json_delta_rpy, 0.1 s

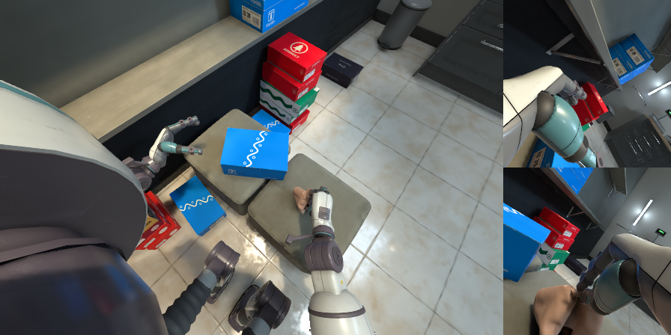R 538 -34 494, 51 20 -84, 78 30 54, 0, tips 21 53 151, 33 65 155, 5 63 154. L 411 434 648, 78 -63 -3, -63 -78 4, 119, tips 21 13 152, 30 -130 154, 6 -130 154. Base. Head 37 65. Camera 226 37 1207, 33 26 -91, 61 -79 0

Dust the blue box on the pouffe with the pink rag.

{"right": {"position": {"x": -4.0, "y": -7.5, "z": -14.2}}}
